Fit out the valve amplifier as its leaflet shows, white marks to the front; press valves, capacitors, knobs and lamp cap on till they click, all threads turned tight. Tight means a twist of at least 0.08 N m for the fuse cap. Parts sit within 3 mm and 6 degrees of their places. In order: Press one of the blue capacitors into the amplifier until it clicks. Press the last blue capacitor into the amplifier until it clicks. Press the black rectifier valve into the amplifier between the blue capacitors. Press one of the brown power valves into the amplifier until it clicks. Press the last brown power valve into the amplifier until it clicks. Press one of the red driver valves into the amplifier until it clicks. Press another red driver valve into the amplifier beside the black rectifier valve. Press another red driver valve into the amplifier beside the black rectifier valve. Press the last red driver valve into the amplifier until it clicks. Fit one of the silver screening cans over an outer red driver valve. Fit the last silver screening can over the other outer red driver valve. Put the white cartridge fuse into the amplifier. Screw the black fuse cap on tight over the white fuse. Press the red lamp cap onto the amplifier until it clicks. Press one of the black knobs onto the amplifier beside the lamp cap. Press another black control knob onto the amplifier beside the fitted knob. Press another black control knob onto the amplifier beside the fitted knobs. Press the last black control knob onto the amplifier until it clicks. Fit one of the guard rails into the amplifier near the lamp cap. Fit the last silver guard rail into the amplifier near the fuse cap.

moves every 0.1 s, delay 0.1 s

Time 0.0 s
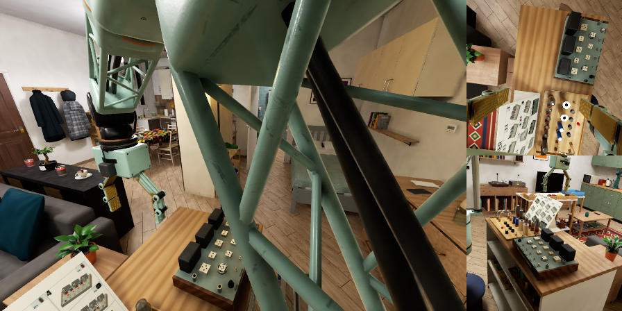C520 R419594362500600500595500468176e495470280 E518520

hold
R503500501
R507500504500501500460
R516500509500502500460
R525501514500502500460
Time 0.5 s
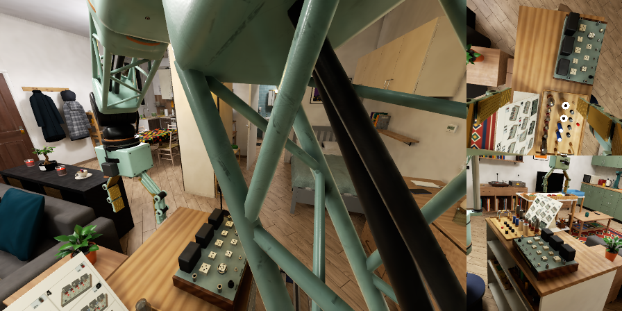C520 R423594364500600500594500467153e497470281 E518520

R535501519500503500460
R543500523500505500460
R548500524500505500460
R551500524500505499460
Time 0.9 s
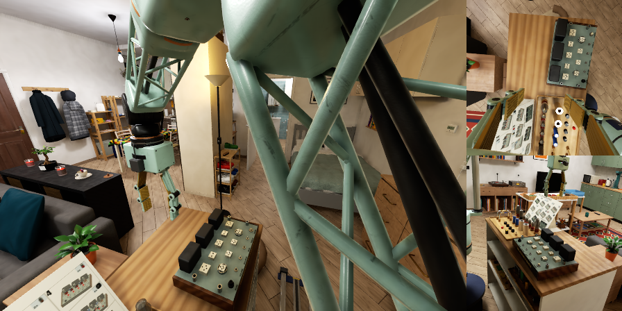C520 R440594373499600500592501462096e506468283 E518520

R551501523500505499460
R552502522501505499465
R553501520501506498500
R554500517501506498500
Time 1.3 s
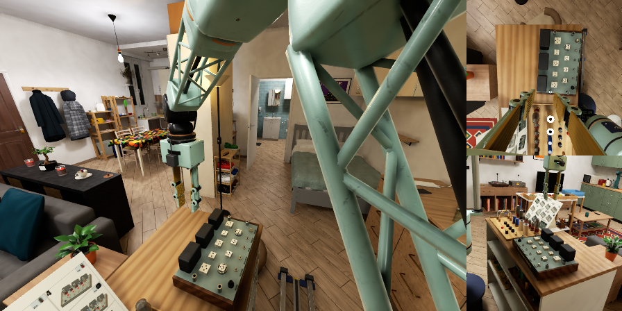C520 R459595381498600500590501456046e513467285 E518520

R554501515501505498500
R556501512500505498500
R555501508500506498500
R556501505501506498500
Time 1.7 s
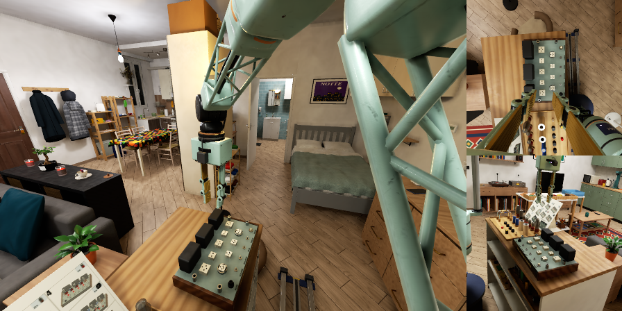C520 R483595386498600499586501448046e523465286 E518520

R557500500501505498500
R556501498500505498500
R556501495500506498500
R556500491500506498500
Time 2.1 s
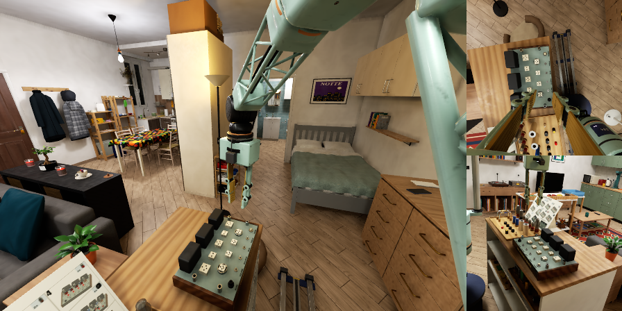C520 R506596386498600500581502442046e534462283 E518520

R555500487500505498500
R554501486500505497500
R553501483500506497500
R553501481499505498500
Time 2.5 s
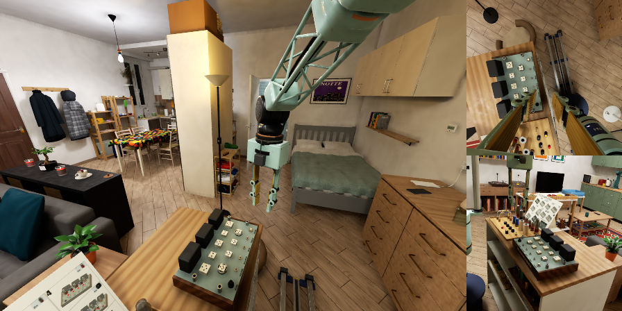C520 R530596381498600501576502435046e543459277 E518520

R552501480499505498500
R551501480499505497500
R546500481499505497500
R540500483499504498500
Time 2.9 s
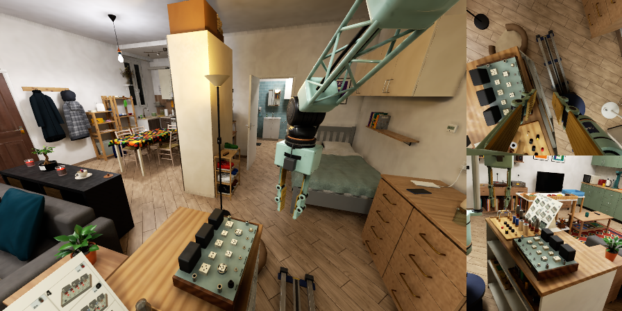C520 R554597371498600501570502429046e552455267 E518520

R529501487499503498500
R518500491
R508500496
R503500499
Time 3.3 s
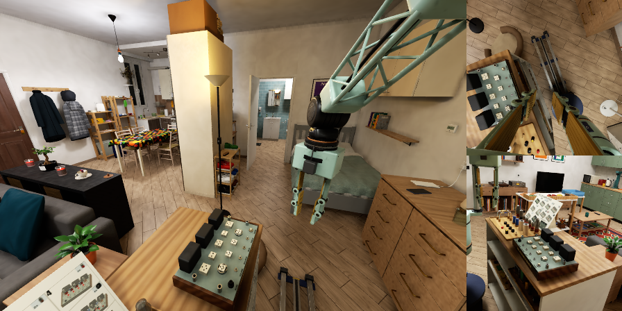C520 R563597367498600501568502427046e555455264 E518520

hold
hold
hold
B501500503
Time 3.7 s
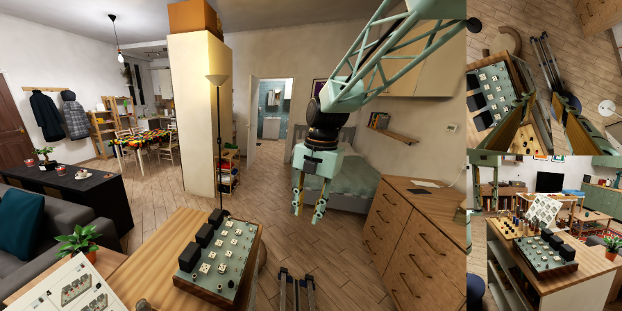C520 R563597367500600500568500427046e555455264 E518520

B502500508
B504500515
B506500521
B507500526
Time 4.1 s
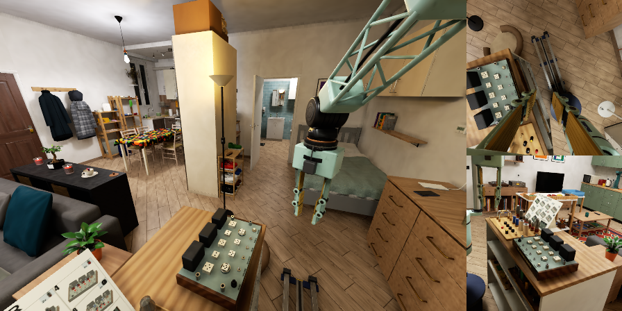C520 R563597367500600500568500427046e555455264 E518520

B509500531
B511499537
B513499542
B514499547
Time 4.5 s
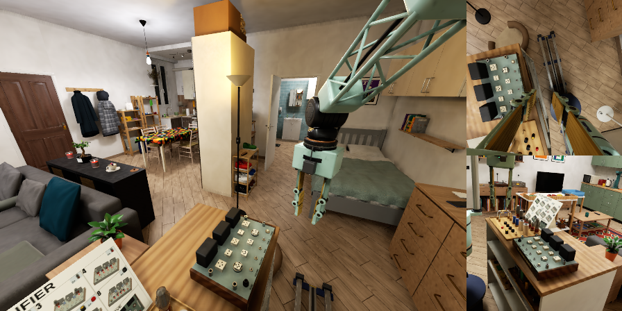C520 R563597367500600500568500427046e554455265 E518520

B516497552
B519496557
B521496561
B523494565
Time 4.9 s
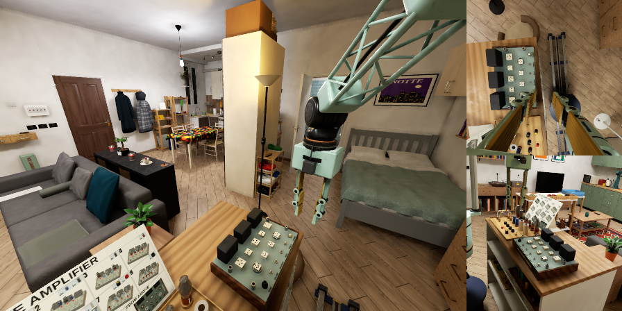C520 R563597367500600500569500427046e555455263 E518520

B525492569
B526490572
B527488575
B529486578
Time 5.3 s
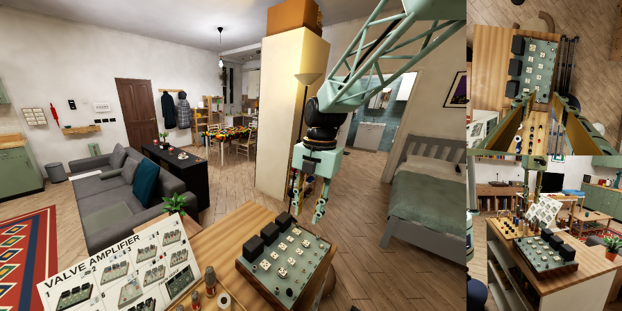C520 R563597367501600499568499427046e554455265 E518520

B530483581
B530480583
B530478585
B529476587
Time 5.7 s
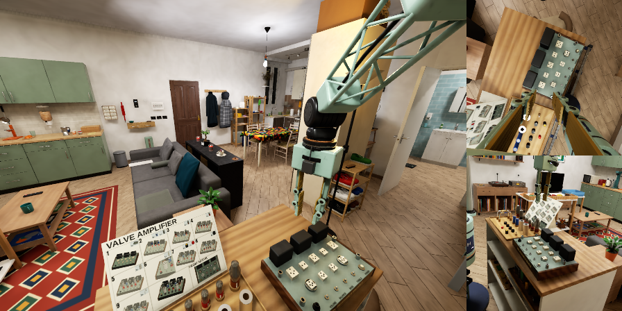C520 R563597367501600499568499427046e554455265 E518520

B528473587
B527471587
B525469588
B523468588
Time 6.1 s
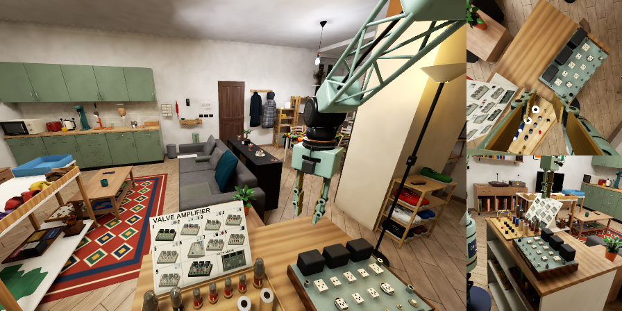C520 R563597367501600499568499427046e554455265 E518520

B520467587
B517466587
B515466586
B513467583
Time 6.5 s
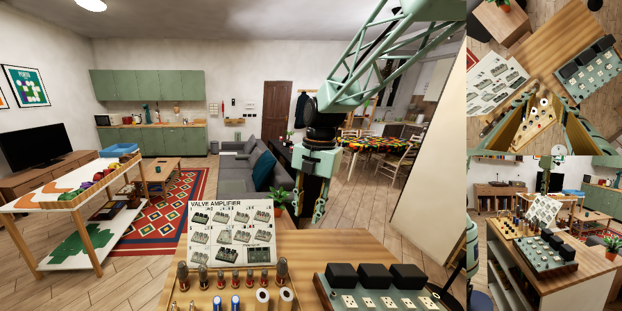C520 R563597367501600499568499427046e554455265 E518520

B510468581
B507469579
B505471576
B503473573
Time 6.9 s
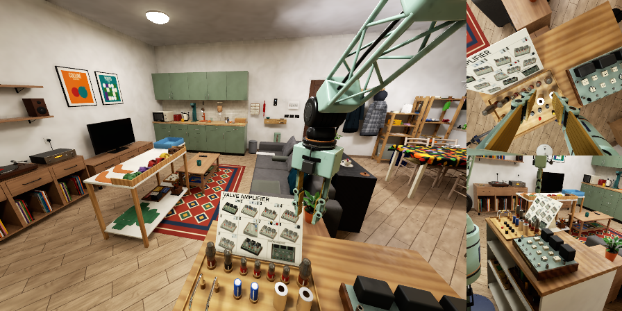C520 R563597367501600499568499427046e554455265 E518520

B501475569
B500477566
B499479562
B498481557
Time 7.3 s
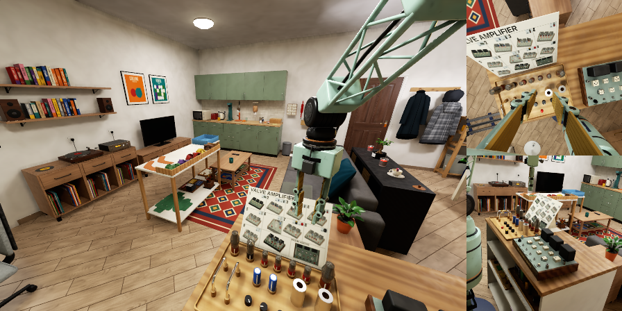C520 R563597367501600499568499427046e554455265 E518520

B498484553
B497486548
B497488543
R500500499 B498490537
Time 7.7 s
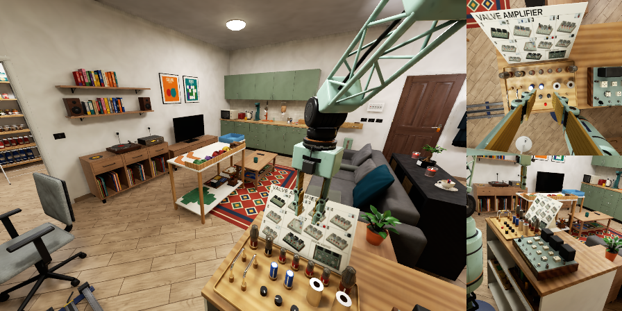C520 R563597367501600499568499427046e555455265 E518520

B498492532
B497494527
B498495521
B499496515
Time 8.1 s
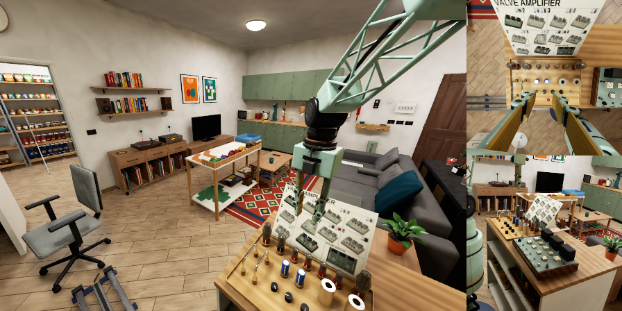C520 R563597367501600500568499427046e555455265 E518520

B499498510
hold
hold
hold
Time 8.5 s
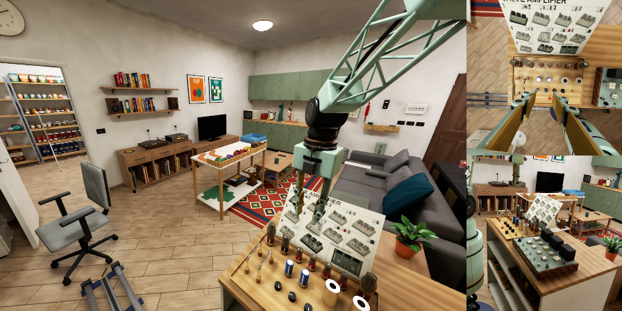C520 R563597367500600500568500427046e555455264 E518520

hold
hold
hold
R500504500e500505500
R500512500e500512500
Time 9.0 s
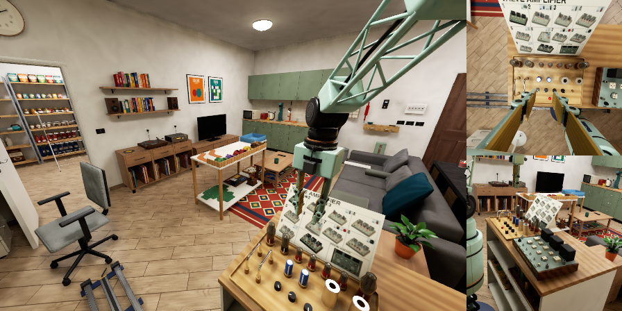C520 R563597367500600500568500427046e555455265 E518520

R500521500e500519501
R500526500e500522502
R500526500e500522502
R500522500e500521500
